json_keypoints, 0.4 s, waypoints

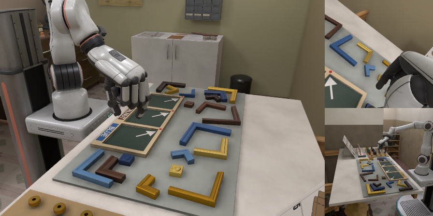R 471 -271 151, 0 0 -100, 100 0 0, 27, tips 21 31 176, 22 97 177, 9 62 105, -14 57 93, -30 56 84. Base. Camera 767 -878 472, -28 86 -42, 95 31 0
{"arm": {"points": [471.8, -271.8, 271.0, 447.7, -271.5, 151.1, 495.1, -271.5, 150.9], "thumb": [21.4, 30.7, 176.2], "index": [22.0, 97.1, 177.5], "middle": [9.0, 61.7, 104.7], "ring": [-14.1, 57.0, 93.2], "little": [-30.2, 55.6, 84.3]}, "base": [0.0, 0.0, 0.000]}

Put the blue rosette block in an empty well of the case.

{"arm": {"points": [480.5, -310.9, 179.7, 457.5, -310.9, 59.7, 503.4, -310.9, 59.7], "thumb": [21.5, 33.8, 177.3], "index": [21.0, 99.3, 177.8], "middle": [9.1, 61.6, 105.9], "ring": [-14.6, 57.0, 93.5], "little": [-30.0, 55.5, 85.6]}}
